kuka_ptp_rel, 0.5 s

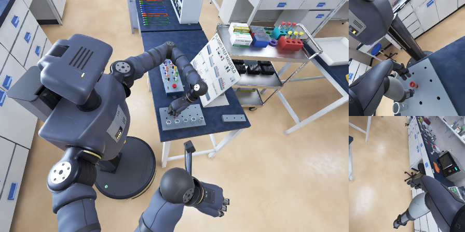R joints 105 53 -70 118 79 -98 62, 485 -201 1109, 0 0 -100, 100 0 0, 96, tips 15 -12 123, 21 106 124, 4 106 125, -13 107 122, -28 104 102. L joints 77 62 -82 115 120 -94 -96, 344 234 882, 0 0 -100, 87 50 0, 29, tips 15 -25 124, 24 -69 125, 6 -69 125, -10 -40 66, -21 -39 59. Torso joints 614. Base. Camera 349 -263 1663, -1 51 -86, 98 17 9

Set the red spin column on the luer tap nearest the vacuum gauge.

R: PTP_REL {A1 -0.12, A2 0.07, A3 -0.04, A4 -0.16, A5 -0.06, A6 0.14, A7 -0.20}
L: PTP_REL {A1 -0.31, A2 -1.16, A3 -0.29, A4 -0.50, A5 -0.82, A6 -0.15, A7 -0.18}
L: GRIP(29.0)
